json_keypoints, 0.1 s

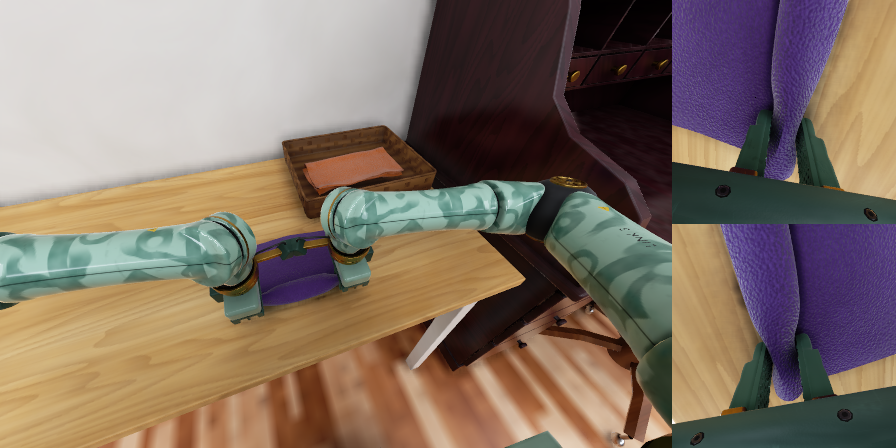R 466 -99 799, 16 2 -99, 99 6 16, 23. L 456 76 799, 16 0 -99, -99 -6 -16, 23. Base. Head -14 46. Camera 206 -20 1238, 68 -17 -72, -25 -97 0
{"right": {"points": [447.6, -101.9, 917.2, 445.1, -100.2, 795.3, 487.6, -97.6, 802.1]}, "left": {"points": [436.4, 76.0, 917.4, 434.4, 74.2, 795.5, 476.9, 76.8, 802.4]}, "base": [0.0, 0.0, 0.000], "head": [-0.250, 0.799]}

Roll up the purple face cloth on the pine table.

{"right": {"points": [441.5, -102.4, 916.0, 442.3, -100.5, 794.1, 484.4, -97.8, 802.0]}, "left": {"points": [430.4, 76.2, 916.9, 431.7, 74.1, 795.0, 474.0, 76.7, 803.0]}, "base": [0.1, 0.0, 0.000], "head": [-0.248, 0.799]}
